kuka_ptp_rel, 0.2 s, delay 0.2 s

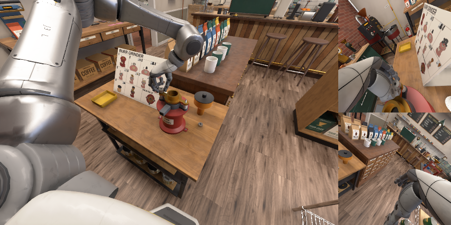R joints 16 106 31 109 -75 94 -150, 406 -389 444, 0 0 -100, 100 0 0, 104, tips 9 -10 133, 25 112 135, 7 113 135, -11 113 131. L joints 114 57 -113 93 -74 103 -21, 552 268 214, 0 0 -100, 37 -93 0, 16, tips 16 -35 134, 27 -66 135, 7 -68 135, -11 -47 60. Torso joints 646. Base. Head 25 45. Camera 128 32 546, 64 30 -71, 42 -91 0

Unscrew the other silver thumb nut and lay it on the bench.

R: PTP_REL {A1 0.02, A2 -0.04, A3 0.03, A4 0.03, A5 -0.02, A6 0.05, A7 0.02}
L: PTP_REL {A1 -2.80, A2 1.60, A3 -0.58, A4 -4.83, A5 11.19, A6 -0.68, A7 18.07}
L: GRIP(1.6)
